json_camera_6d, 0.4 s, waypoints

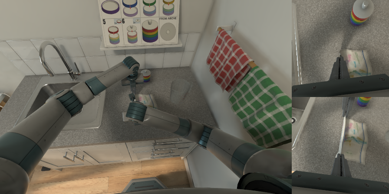R -51 126 762, -5 26 97, 99 -11 8, 3. L -83 -34 881, -3 49 87, 99 -13 10, 3. Base. Head -5 52. Camera 1661, 0 -61 -79
{"right": {"position": [-0.051, 0.126, 0.762], "rotation": [-0.126, -0.960, 0.248, 0.991, -0.109, 0.082], "gripper": 0.003}, "left": {"position": [-0.083, -0.034, 0.881], "rotation": [-0.159, -0.864, 0.478, 0.987, -0.126, 0.100], "gripper": 0.003}, "base": [0.000, 0.000, 0.000], "head": [-0.088, 0.909]}

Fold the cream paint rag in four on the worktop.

{"right": {"position": [-0.051, 0.126, 0.762], "rotation": [-0.126, -0.960, 0.249, 0.991, -0.109, 0.084], "gripper": 0.000}, "left": {"position": [-0.082, -0.034, 0.881], "rotation": [-0.159, -0.865, 0.476, 0.987, -0.126, 0.101], "gripper": 0.000}, "base": [0.000, 0.000, 0.000], "head": [-0.089, 0.909]}
